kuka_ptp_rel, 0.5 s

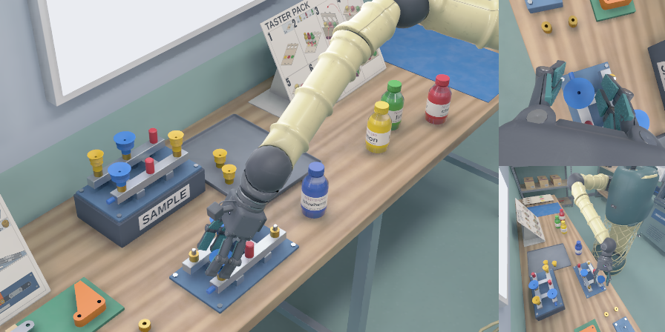R joints 106 -9 64 78 89 47 53, 769 392 910, 36 29 -89, 63 -78 1, 64. Torso joints 624. Camera 267 1372 1996, 32 -72 -61, -92 -40 0

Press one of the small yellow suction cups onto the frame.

PTP_REL {A1 2.40, A2 1.89, A3 1.82, A4 1.32, A5 2.09, A6 1.88, A7 -1.33}
